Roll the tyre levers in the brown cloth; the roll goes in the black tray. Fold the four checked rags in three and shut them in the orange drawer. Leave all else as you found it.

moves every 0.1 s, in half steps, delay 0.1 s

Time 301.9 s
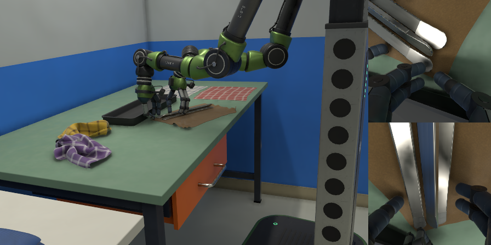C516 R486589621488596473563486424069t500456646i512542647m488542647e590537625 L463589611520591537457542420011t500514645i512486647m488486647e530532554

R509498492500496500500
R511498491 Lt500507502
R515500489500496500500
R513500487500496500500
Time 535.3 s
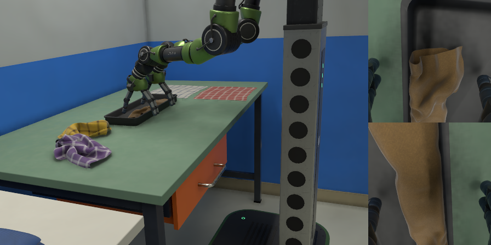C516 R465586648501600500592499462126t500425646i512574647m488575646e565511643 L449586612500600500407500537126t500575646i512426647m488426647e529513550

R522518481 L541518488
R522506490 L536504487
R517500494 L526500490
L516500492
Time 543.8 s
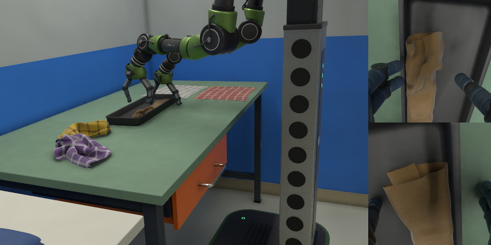C516 R472590669500600500592500462126t500425646i512574647m488575646e570512646 L448574616500600500406500535066t500542646i512458647m488459646e528512552

R507498497 Li500502500m500502500
R507498497 Lt500492499i500506499m500506499
R507498497 Lt500498500i500502500m500502500
Lt500501500m500499500
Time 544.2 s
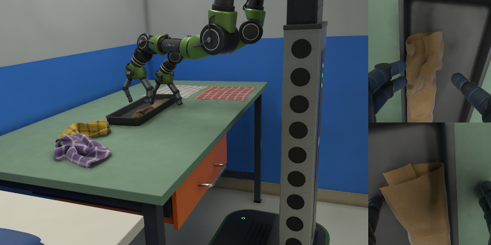C516 R473590669500600500592500462126t500425646i512574647m488575646e571512646 L448574616500600500406500535056t500537645i512462646m488464646e528512552

hold
hold
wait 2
R504498500
R508498498
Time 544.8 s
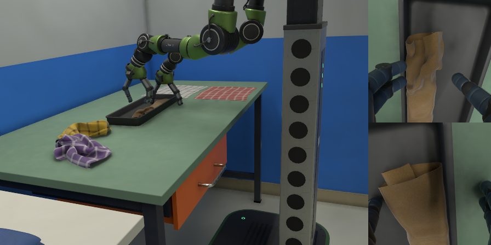C516 R473590669500600500592500462126t500425646i512574647m488575646e572512646 L448574616500600500406500535060t500539645i512462647m488462646e528512552

R510498498
R511500495
R511500495
R509500496
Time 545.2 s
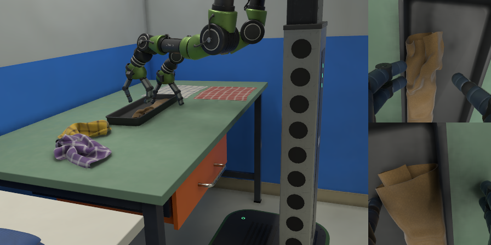C516 R475590669500600500592500462126t500425646i512574647m488575646e573513646 L448574616500600500406500535060t500539645i512462647m488462646e528512552

R509498496
R509498496
R511498495
R511498495
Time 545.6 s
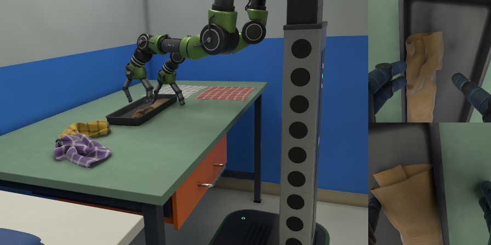C516 R476590668500600500592500462126t500425646i512574647m488575646e574513645 L448574616500600500406500535060t500539645i512462647m488462646e528512552

R511498495
R511500495
R511500495
R509498496
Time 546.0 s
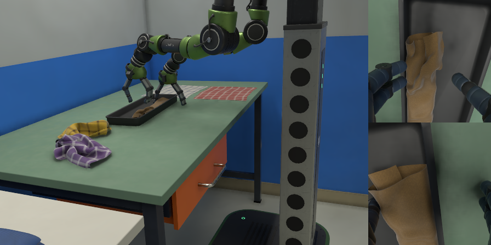C516 R477590667500600500592500462126t500425646i512574647m488575646e576513645 L448574616500600500406500535060t500539645i512462647m488462646e528512552

R509498496
R509498496
R511500495
R511500495
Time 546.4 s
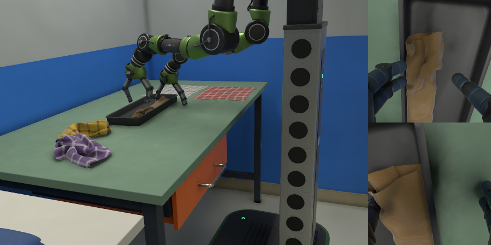C516 R479590667500600500592500462126t500425646i512574647m488575646e577513645 L448574616500600500406500535060t500539645i512462647m488462646e528512552

R509500496
hold
R504498498
hold
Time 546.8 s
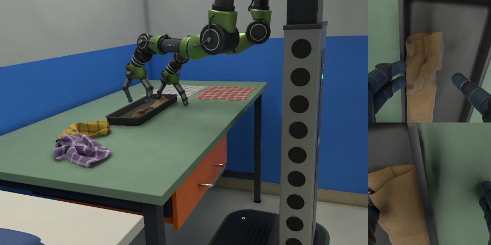C516 R480590666500600500592500462126t500425646i512574647m488575646e578513644 L448574616500600500406500535060t500539645i512462647m488462646e528512552

hold
L504498498t500509500i500492500m500492500
R500498500 L506498495t500517500i500484500m500483500
R496496502 L511500490t500524500i500477500m500477500
R495494503 L516500486t500526500i500478500m500474500
R491492504 L519502480500502500500t500518500i500482500m500481500
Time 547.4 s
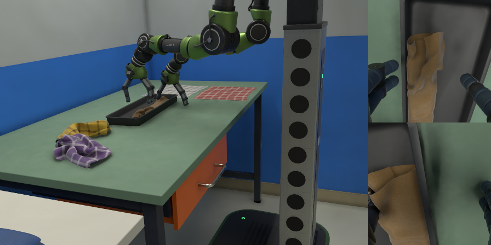C516 R480590666500600500592500462126t500425646i512574647m488575646e578513644 L448574616500600500406500535091t500555646i512447647m488447647e529513551

R489492505 L524500476t500510500i500488500m500488500
R487488506 L527502472t500505500i500493500
R487482506 L528504471500502500500i500497500
R488474503 L525508473
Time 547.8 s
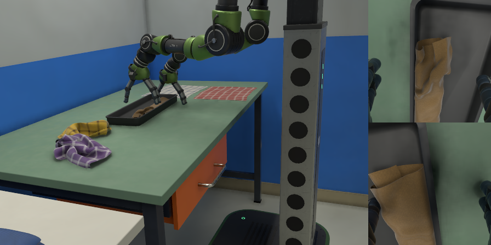C516 R477588667500600500592500462126t500425646i512574647m488575646e576513645 L452574612500600500407500535126t500575646i512426647m488426647e533513547

R490466502 L523512474499502498500
R492460502 L520512477
R493460503 L520512477498500496500
R491460504 L518512478498500496500
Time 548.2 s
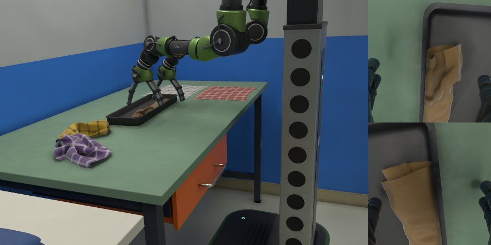C516 R476584668500600500592500462126t500425646i512574647m488575646e576513645 L455576608501600500407501536126t500576646i512426647m488426647e536513545

R490462502498502501500 L519514480
R483464501498504501500 L513518485
R478468501500506500500 L509520491499502498500
R472472502500506500500 L505522496
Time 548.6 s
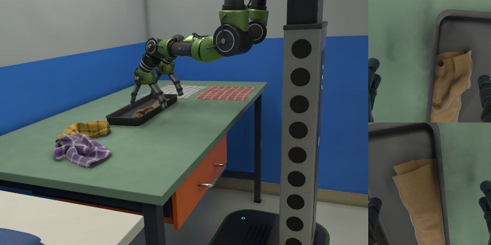C516 R474578668500600500592500461126t500425646i512574647m488575646e575513645 L458578605503600499407503536126t500576646i512426647m488426647e538513543

R470474501500506500500 L504522498
R472478502500506500500 L502518499
R478482501500506500500 L502514499
R485486501 L502510499
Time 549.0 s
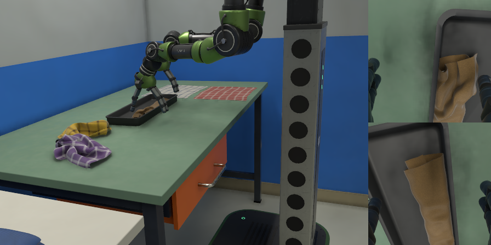C516 R468573669500600500590500457126t500425646i512574647m488575646e569512646 L458582604503600499407504537126t500576646i512426647m488426647e538513543

R491492500500504500500 L502506499
hold
hold
hold
